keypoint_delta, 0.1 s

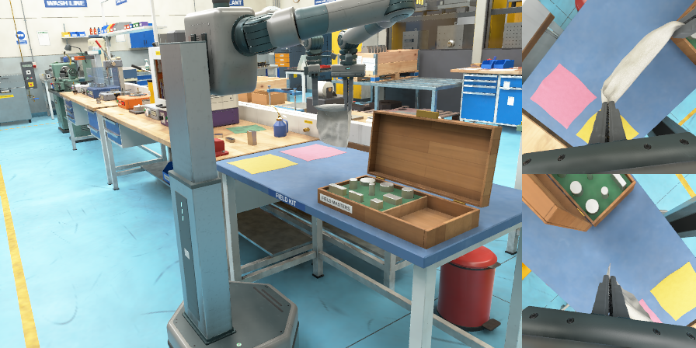R 338 273 1745, 0 100 0, -95 0 32, 3. L 227 275 1915, 2 100 0, -12 0 -99, 3. Base. Camera 566, -2 30 96, 100 5 0

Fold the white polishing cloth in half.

R498490500504500499495500501 L499488502497500505496500496 B500500500
